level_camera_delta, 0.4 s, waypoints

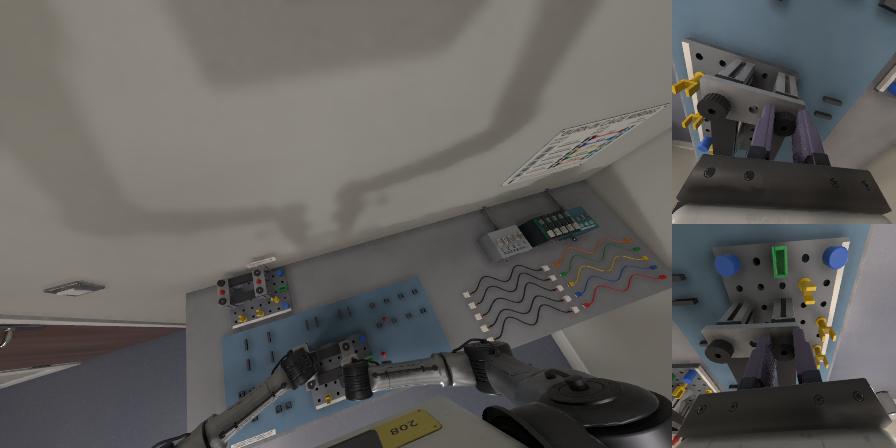R 55 870 -115, 0 100 0, 40 0 -91, 23. L -99 870 -88, 0 100 0, -40 0 92, 24. Base. Camera 1011, 0 90 43, 100 0 0

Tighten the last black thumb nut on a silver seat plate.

R500500500500600499477 L500499500500600499476 B500500500
